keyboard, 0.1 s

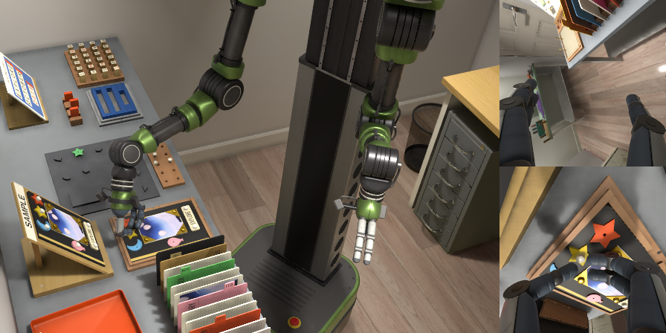R -225 1414 1237, 19 98 -8, 32 1 95, 12, tips 0 -15 130, 12 14 131, -12 14 130. L 352 1194 998, -16 65 -74, 13 76 64, 126, tips 0 75 145, 12 -74 147, -12 -74 147. Base. Camera 1434, 5 68 73, 100 -8 0

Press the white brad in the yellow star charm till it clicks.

R> a1 w4 i1 j3
